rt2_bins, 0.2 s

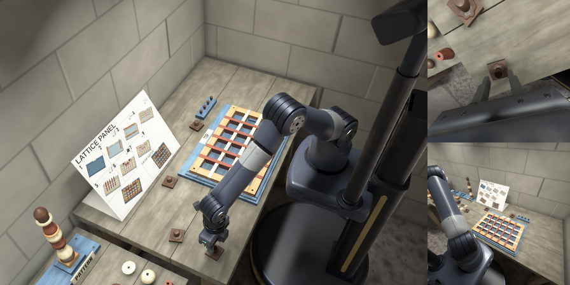R 305 474 61, 0 -1 -100, -13 -99 1, 40. Base. Camera 36 1026 1227, 30 -61 -73, -90 -43 -1

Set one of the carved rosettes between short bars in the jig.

0 128 128 128 128 127 128 163 128 128 128
